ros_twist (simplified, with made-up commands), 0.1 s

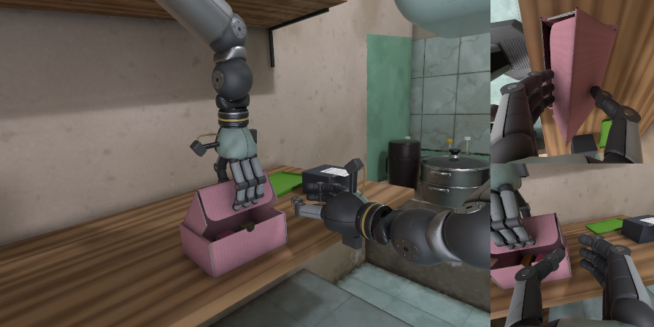R 323 -76 113, 95 -32 -4, -32 -94 -6, 22, tips 0 -21 145, 23 19 146, 0 19 146, -23 19 147. L 446 2 133, 13 -2 -99, 97 -23 13, 57, tips 0 38 145, 23 -36 147, 0 -36 147, -23 -37 146. Base. Camera 31 426 332, 65 -73 -22, -76 -65 -9

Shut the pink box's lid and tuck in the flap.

right_twist: {linear: {x: 0.000, y: 0.000, z: 0.000}, angular: {x: 0.00, y: 0.00, z: 0.00}}
right_gripper: {position: 0.022}
right_thumb: {thumb_x: 0.000, thumb_y: 0.000, thumb_z: 0.000}
right_index: {index_x: 0.000, index_y: 0.000, index_z: 0.000}
right_middle: {middle_x: 0.000, middle_y: 0.000, middle_z: 0.000}
right_ring: {ring_x: 0.000, ring_y: 0.000, ring_z: 0.000}
left_twist: {linear: {x: 0.000, y: 0.000, z: 0.000}, angular: {x: 0.00, y: 0.00, z: 0.00}}
left_gripper: {position: 0.054}
left_thumb: {thumb_x: 0.000, thumb_y: 0.000, thumb_z: 0.000}
left_index: {index_x: 0.000, index_y: 0.000, index_z: 0.000}
left_middle: {middle_x: 0.000, middle_y: 0.003, middle_z: -0.011}
left_ring: {ring_x: 0.000, ring_y: 0.000, ring_z: 0.000}
cmd_vel: {linear: {x: 0.000, y: 0.000}, angular: {z: 0.00}}
